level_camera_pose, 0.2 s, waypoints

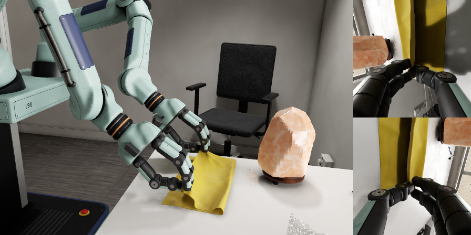R 22 359 644, 76 63 -16, 62 -78 -13, 0, tips 0 -7 178, 15 8 179, -15 7 179. L 82 359 862, 74 63 -24, -60 78 19, 0, tips 0 7 177, 15 -8 179, -15 -8 179. Camera 1138, 1 30 95, 100 -2 0
R506590411576563484562422487000t500500500i500500500m500500500 L521590466574563476440578519000t500500500i500500500m500500500

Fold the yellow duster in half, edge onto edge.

R503592412576562484561422487000t500513494i500491496m500489495 L518592466574562476441578519000t500487494i500511496m500510496
